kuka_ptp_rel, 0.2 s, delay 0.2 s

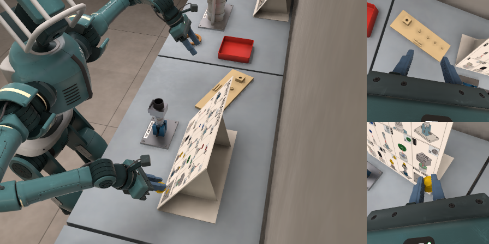R joints 111 79 -111 115 -78 41 -12, 493 -271 158, 54 50 -67, 68 -73 1, 16. L joints 118 79 -95 124 -100 82 49, 452 338 235, 58 4 -81, 6 -100 0, 60. Torso joints 360. Base. Camera 730 -926 1092, -18 69 -70, 97 25 1

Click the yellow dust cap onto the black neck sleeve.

R: PTP_REL {A1 0.12, A2 -3.72, A3 1.50, A4 4.87, A5 -4.94, A6 -0.25, A7 9.21}
R: GRIP(8.6)
